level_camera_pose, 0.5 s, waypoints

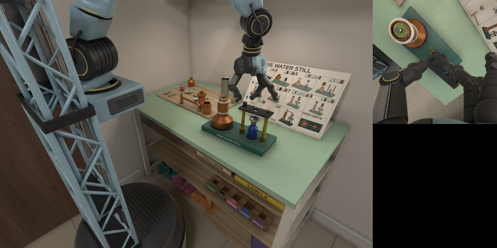R 229 320 736, 4 98 17, 100 -3 -5, 30, tips 0 -27 176, 30 109 169, 0 26 177, -30 109 169. Base. Camera 1285, -3 52 86, 100 5 0
R557580434504598517600497495030t500500500i500500500m500500500r500500500 B500500500

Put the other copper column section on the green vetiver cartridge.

R557578434504598517600497495032t500499500i500515489m500501500r500515488
